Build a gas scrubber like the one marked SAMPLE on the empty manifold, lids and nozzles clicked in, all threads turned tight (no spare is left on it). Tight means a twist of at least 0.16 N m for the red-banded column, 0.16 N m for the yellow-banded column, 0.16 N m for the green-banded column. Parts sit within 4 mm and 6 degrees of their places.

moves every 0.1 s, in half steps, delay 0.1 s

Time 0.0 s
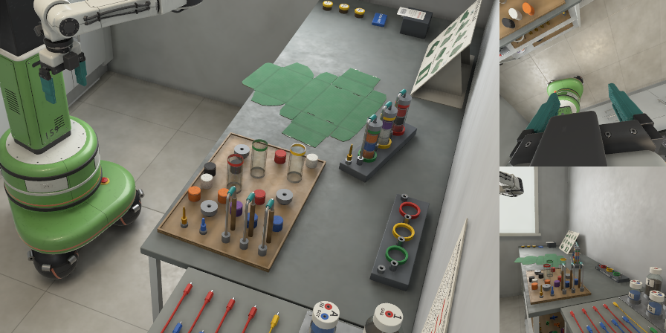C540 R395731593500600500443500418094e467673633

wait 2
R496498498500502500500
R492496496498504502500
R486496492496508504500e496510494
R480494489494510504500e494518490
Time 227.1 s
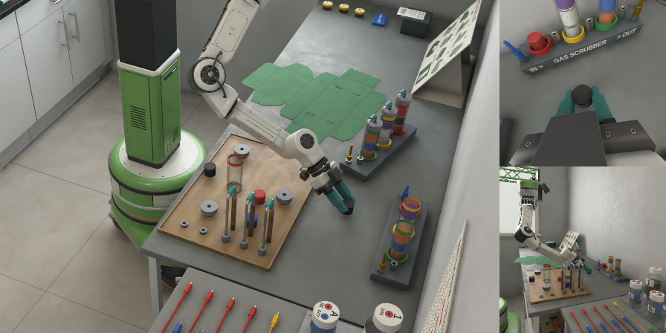C540 R590816586563564456443500418036e482743639

hold
R500500500500500498500
R500506500
R500510498
R500510498
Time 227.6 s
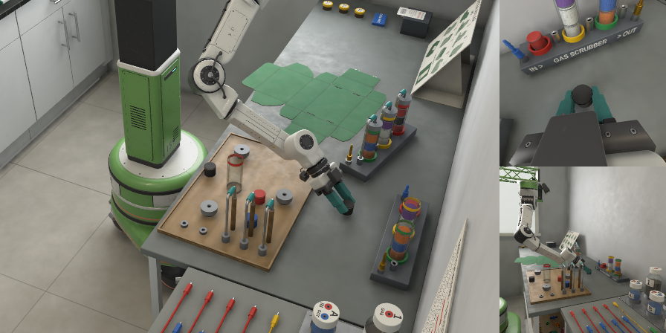C540 R590817586564563456443500418035e482744640

R498510500
R498510500
R500510500
R500506500
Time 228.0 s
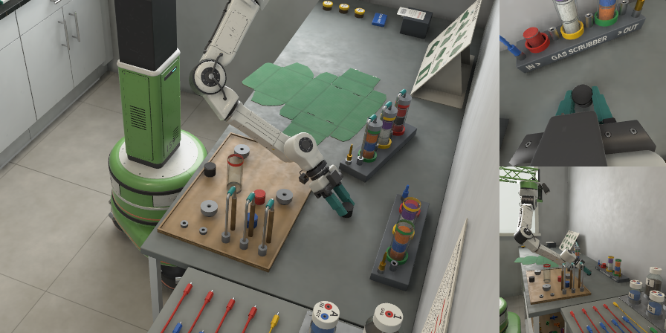C540 R590820585564563456443500418035e483746641

hold
hold
R500500500
hold
hold
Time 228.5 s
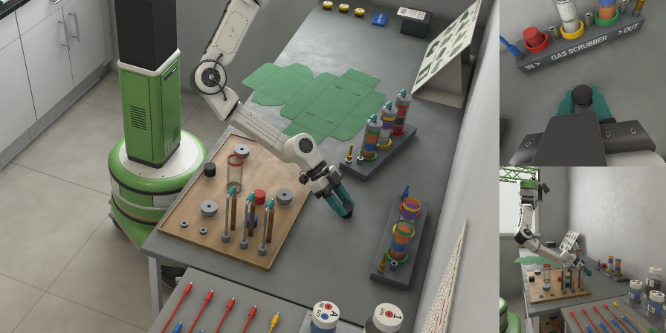C540 R590820585564563456443500418035e483747642

hold
R500500500500500500517
hold
hold
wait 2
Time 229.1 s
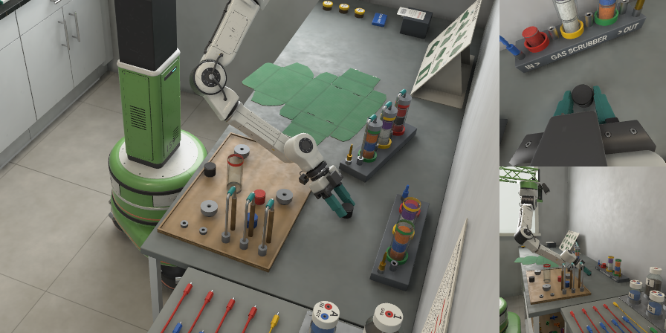C540 R590820585564563456443500418045e484747642

hold
R500498500
R498496500504506504500
R496492500508512512500
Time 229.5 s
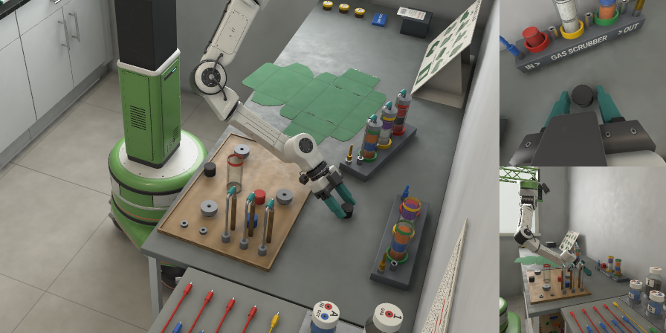C540 R590820585563563456442500418052e484747642

R494486500515520519500
R492480502521526525500
R492476502527530527500
R492472504529534529500
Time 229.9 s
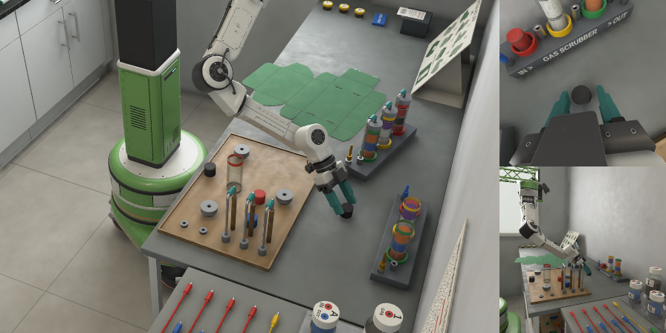C540 R589817585546577456430501428052e487736630

R492472504533536529500
R494474504535534527500
R500476502537534523500e568430454
R504478500537536521500
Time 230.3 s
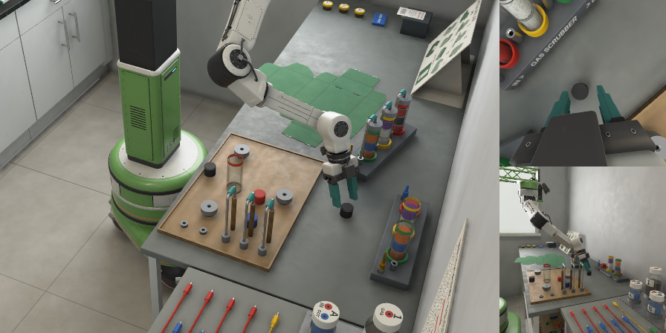C540 R587811586520593468415500448052e499720617

R510482496537534519500
R512488498536530515500
R508500502530524511500
R502510504522520507500
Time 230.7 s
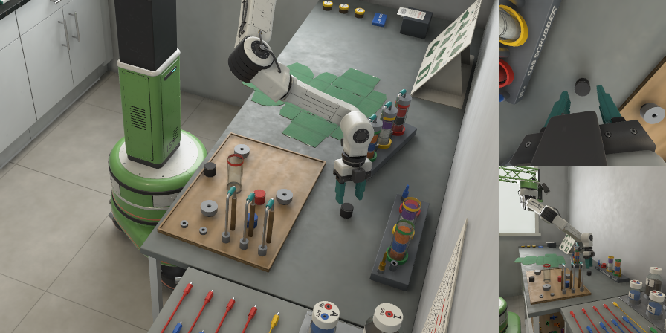C540 R590808585503599490405500469052e513711611

R500512504514512502500
R500508502508506502500
R500504502
R500502500502502500500
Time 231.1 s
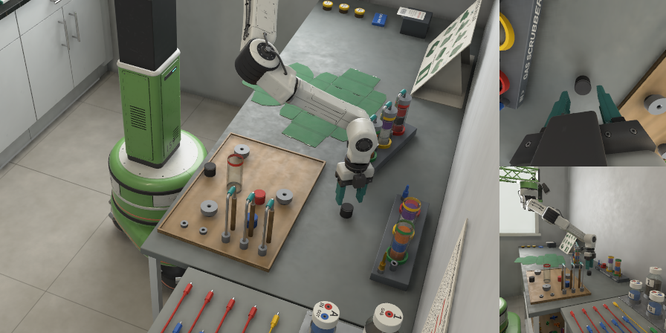C540 R590810586500600499403500477052e517712611

hold
hold
hold
R500518500
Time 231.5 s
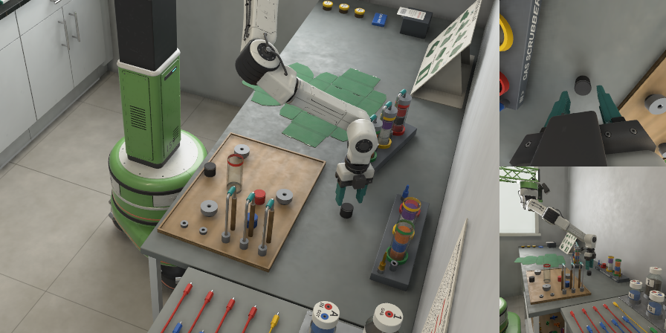C540 R590811586500600500403500477052e517713611

R500538500
R500542500e514522506
R498534500e512516504
R498520500
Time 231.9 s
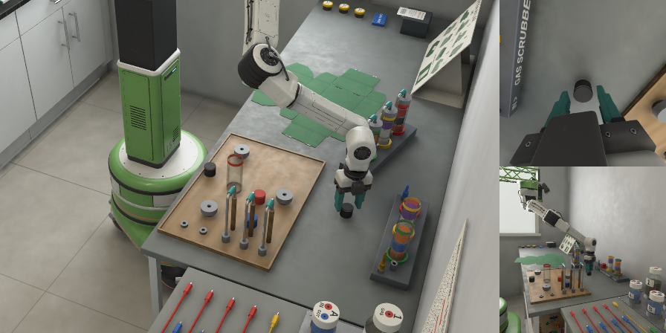C540 R590817586500600500403500478052e519716612

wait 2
R500498500
R500498500500500500478
hold
R500500500
hold
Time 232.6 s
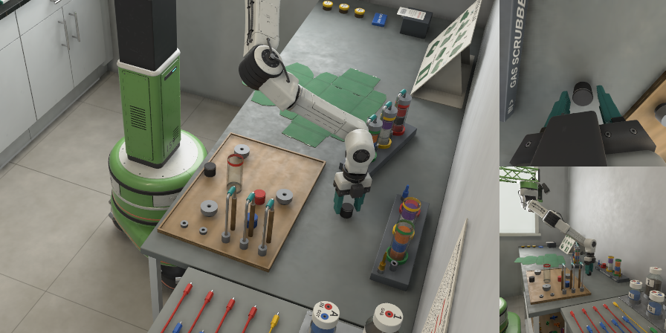C540 R589819586500600500403500477052e520717613

hold
hold
hold
hold
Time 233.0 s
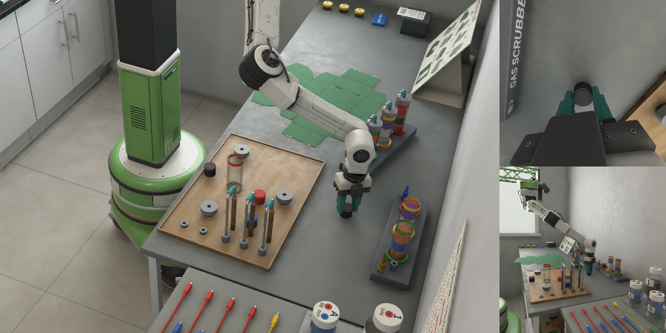C540 R589819586500600500403500477035e520718613

R500496500
R504478500
R512458498
R536442497500502500500
R564436498500504500500e544468489
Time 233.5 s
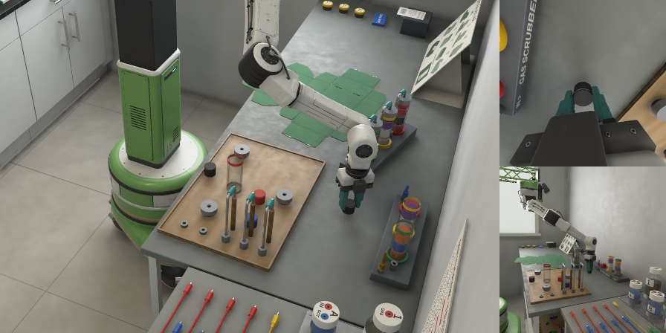C540 R591814586500600500403500478035e519715612

R590436497500506500500e576468490
R604442495500506500500e594474497
R612446496500508500500e598482507
R612448496500508500500e606482513
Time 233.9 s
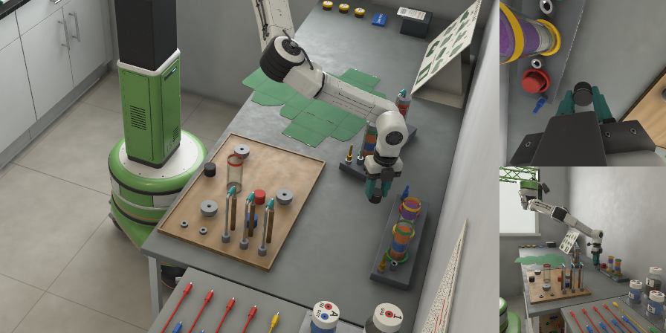C540 R611801585500600500402500482035e533709611

R608458496500508500500
R598474495498506498500
R566506496
R536530497500502500500
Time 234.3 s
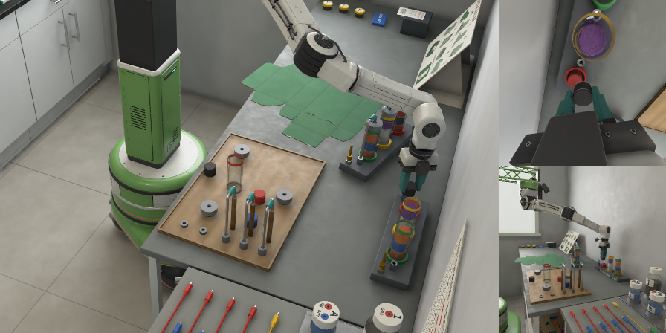C540 R632794584500600500401500487035e555707615

R514530498
R504516500
R498508500
R498506498
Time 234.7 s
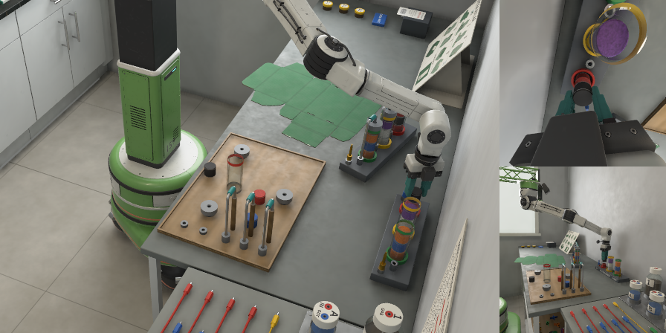C540 R635799584500600500401500487035e562711619

hold
R500500500
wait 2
R500506500
R498514500
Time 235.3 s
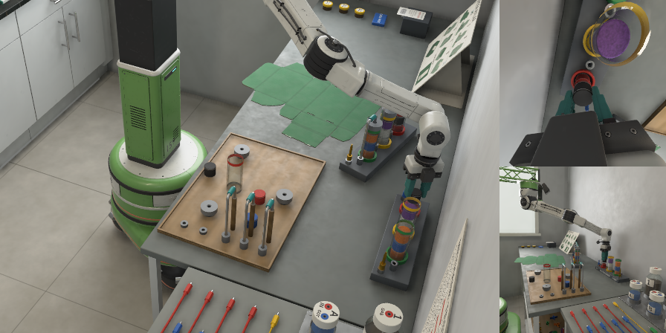C540 R635800583500600500401500488035e563712619

R498516502
R500514500
R500508500
hold
